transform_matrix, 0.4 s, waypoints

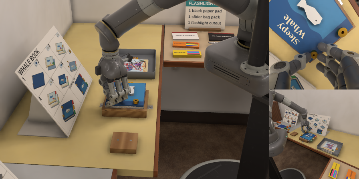R 339 448 78, 0 0 -100, -100 -5 0, 14, tips 0 -19 175, 30 17 177, 0 18 177, -30 17 177. Base. Camera -636 1039 804, 69 -50 -52, -59 -81 -1
matrix: 0.052 -0.999 0.003 0.339 -0.999 -0.052 0.004 0.448 -0.004 -0.003 -1.000 0.078; gripper: 0.014; thumb: 0.000 -0.019 0.175; index: 0.030 0.017 0.177; middle: 0.000 0.018 0.177; ring: -0.030 0.017 0.177
base: 0.000 0.000 0.000

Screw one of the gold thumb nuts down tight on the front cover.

matrix: 0.057 -0.998 0.000 0.338 -0.998 -0.057 0.002 0.448 -0.002 0.000 -1.000 0.076; gripper: 0.013; index: 0.030 0.018 0.177; ring: -0.030 0.018 0.177
